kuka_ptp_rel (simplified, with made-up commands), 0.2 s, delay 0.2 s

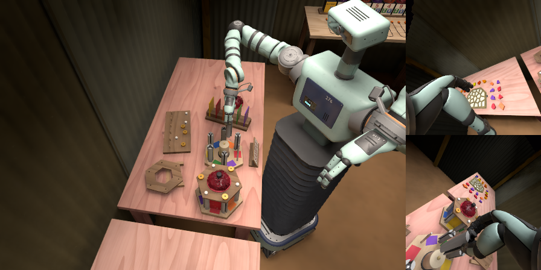R joints 64 90 -66 138 90 -52 38, 353 -202 1157, 0 -1 -100, 70 72 0, 22, tips 13 21 104, 20 56 105, 6 55 106. L joints 119 86 -68 86 141 -122 72, 422 342 1529, 0 0 -100, -100 0 0, 81, tips 13 10 103, 18 -89 104, 3 -90 105. Torso joints 411. Base. Camera 791 481 1987, -27 -60 -76, -90 44 -3

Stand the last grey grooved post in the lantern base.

R: PTP_REL {A1 -1.05, A2 -2.93, A3 -0.77, A4 0.71, A5 -1.72, A6 0.16, A7 -2.54}
R: GRIP(7.5)
L: PTP_REL {A1 0.05, A2 0.04, A3 0.00, A4 0.08, A5 0.05, A6 -0.04, A7 0.07}
